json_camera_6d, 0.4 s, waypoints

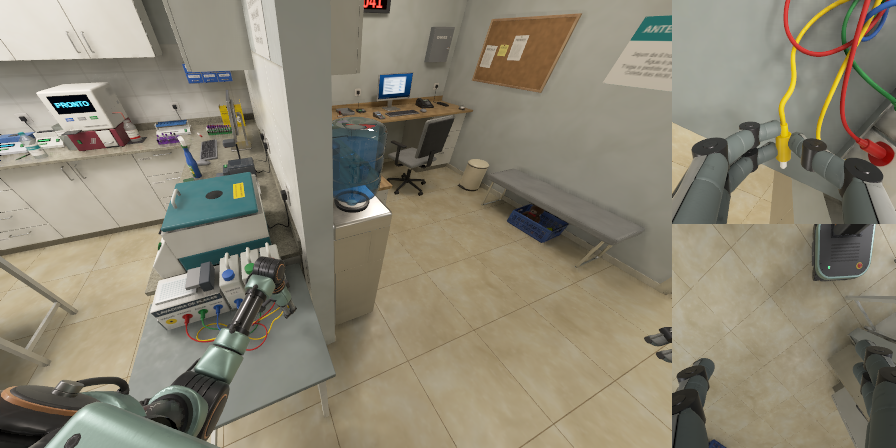R 559 193 317, 0 77 64, -97 -17 20, 126, tips 0 -75 146, 12 74 147, -12 74 147. L -182 304 800, 4 74 67, -75 -42 50, 6, tips 0 12 143, 12 -10 145, -12 -12 145. Base. Head 15 40. Camera 1655, 0 -77 -64
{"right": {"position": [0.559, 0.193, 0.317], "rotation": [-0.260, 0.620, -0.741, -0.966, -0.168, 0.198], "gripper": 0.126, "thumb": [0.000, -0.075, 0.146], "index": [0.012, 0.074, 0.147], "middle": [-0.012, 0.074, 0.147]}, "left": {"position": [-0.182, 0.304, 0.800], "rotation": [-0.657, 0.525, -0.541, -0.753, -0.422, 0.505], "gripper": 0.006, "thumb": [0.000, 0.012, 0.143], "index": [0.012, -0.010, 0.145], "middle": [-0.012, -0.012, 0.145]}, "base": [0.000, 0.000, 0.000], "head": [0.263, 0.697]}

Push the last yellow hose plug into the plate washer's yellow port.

{"right": {"position": [0.559, 0.193, 0.317], "rotation": [-0.260, 0.620, -0.740, -0.966, -0.166, 0.200], "gripper": 0.126, "thumb": [0.000, -0.075, 0.146], "index": [0.012, 0.074, 0.147], "middle": [-0.012, 0.074, 0.147]}, "left": {"position": [-0.294, 0.319, 0.779], "rotation": [-0.391, 0.622, -0.679, -0.920, -0.246, 0.304], "gripper": 0.000, "thumb": [0.000, -0.021, 0.120], "index": [0.012, 0.017, 0.130], "middle": [-0.012, 0.017, 0.130]}, "base": [0.000, 0.000, -0.001], "head": [0.250, 0.700]}
